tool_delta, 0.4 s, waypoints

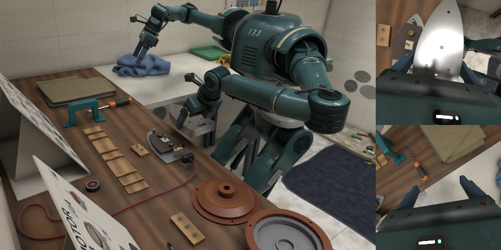R -203 377 1286, -47 87 -13, -26 0 97, 100. L 37 470 893, -28 87 40, 82 0 57, 104. Base. Camera 558, 2 48 88, 100 -4 0

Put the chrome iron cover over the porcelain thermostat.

L492427511501500499486 B500500500
